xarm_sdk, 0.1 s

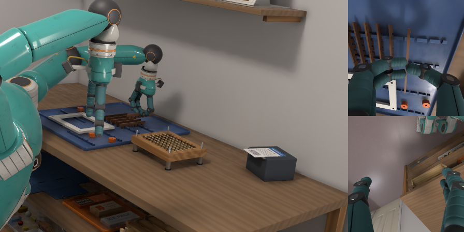R 292 -329 270, 0 0 -100, 0 100 0, 126, tips 0 -75 146, 12 74 147, -12 74 147. L 522 459 67, -8 13 -99, 50 -85 -15, 0, tips 0 9 129, 12 -7 130, -12 -7 130. Base. Camera 177 -1576 637, 22 94 -26, 97 -20 11
right.set_servo_cartesian([291.8, -328.5, 269.7, -180.0, 0.1, -180.0])
right.set_gripper_position(850)
right.move_thumb(0.0, -74.9, 145.6)
right.move_index(11.5, 73.6, 146.7)
right.move_middle(-11.5, 73.6, 146.7)
left.set_servo_cartesian([522.3, 459.1, 67.2, -171.5, 0.1, 30.7])
left.set_gripper_position(0)
left.move_thumb(0.0, 8.9, 129.5)
left.move_index(11.5, -6.6, 130.2)
left.move_middle(-11.5, -6.6, 130.0)
base.move(0.0, 0.0, 0.0)

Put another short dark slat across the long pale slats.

right.set_servo_cartesian([291.9, -328.7, 269.6, -180.0, 0.0, -180.0])
left.set_servo_cartesian([530.9, 417.3, 87.2, -172.9, 0.1, 30.2])
left.move_thumb(0.0, -8.7, 115.5)
left.move_index(11.5, 8.0, 120.9)
left.move_middle(-11.5, 7.2, 120.8)
base.move(-0.2, -0.1, 0.0)
